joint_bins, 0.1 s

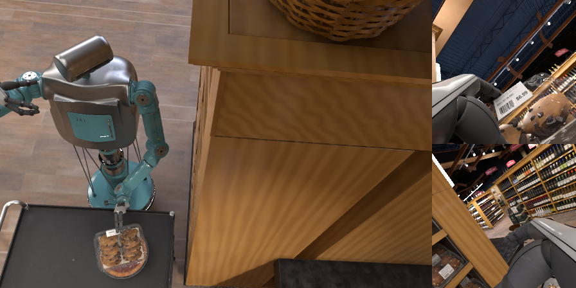R joints 102 29 -21 101 99 -82 96, 315 -66 1677, -28 92 -26, 95 30 3, 96, tips 15 -12 123, 21 106 124, 4 106 125. L joints 20 16 -56 65 -101 -68 132, 545 167 1009, 95 14 -27, -26 -7 -96, 93, tips 15 9 123, 21 -100 126, 4 -97 126. Torso joints 475. Camera 1067 447 2677, -52 8 -85, -2 99 10

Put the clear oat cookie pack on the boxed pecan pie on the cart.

128 128 128 128 128 128 128 255 128 128 128 128 128 128 128 128 128 129 126 127 122 127 126 132 207 128 128 128 128 128 128 128 128 128 128
